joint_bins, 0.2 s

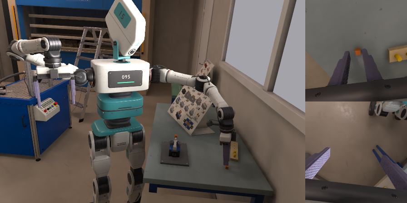R joints 17 117 11 121 -52 99 -147, 284 -370 326, 0 0 -100, 0 100 0, 128. L joints 89 40 -104 58 -91 72 -120, 615 387 47, 12 10 -99, -65 76 0, 30. Torso joints 407. Base. Camera 1279 -382 678, -84 42 -33, 42 90 6

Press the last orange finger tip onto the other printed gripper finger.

128 128 128 128 128 128 128 255 126 127 129 120 130 126 115 60 128 128 128 128
